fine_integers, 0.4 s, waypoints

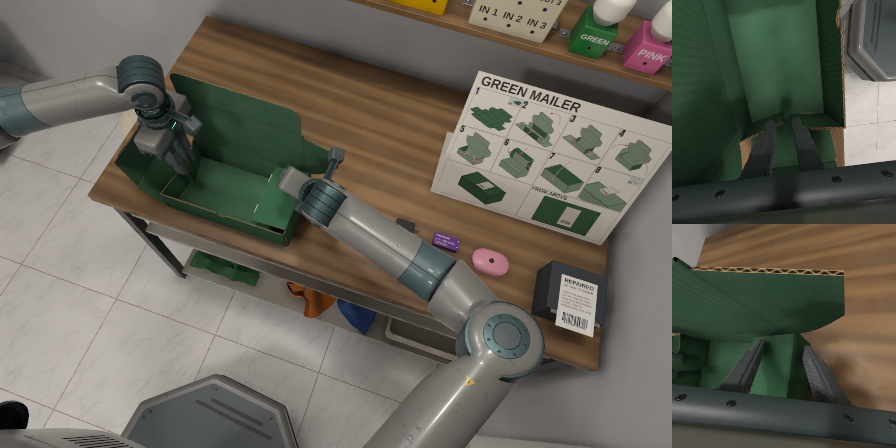R 704 26 803, 45 45 -77, 8 -88 -47, 60. L 637 279 807, 1 0 -100, -100 -9 -1, 25. Base. Camera 280 -209 1659, 39 13 -91, 41 -91 5
70450,2641,80259,-25696,499,-6391,5966,63742,27879,80673,-23110,21146,-162,2529,0,0,0

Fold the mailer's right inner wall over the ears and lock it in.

70255,2172,77243,-27234,-131,-10235,3320,63471,28029,79400,-23319,21083,-38,2768,25,13,8
